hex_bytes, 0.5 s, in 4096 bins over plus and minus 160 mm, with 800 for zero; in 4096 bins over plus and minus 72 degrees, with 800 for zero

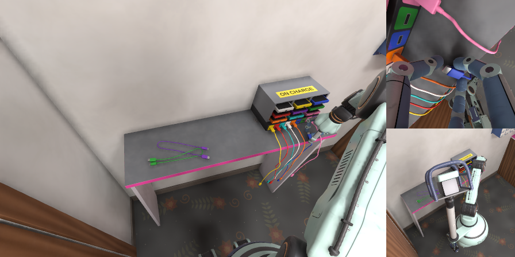R 561 655 519, -9 97 22, 32 24 -92, 31, tips 0 -21 147, 12 7 146, -17 32 149. Base. Head -15 50. Camera 1524, 0 77 64, 100 0 0

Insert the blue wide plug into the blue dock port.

7EE86176F9C07FF7FCE38800800800800800800800800800800800800800800
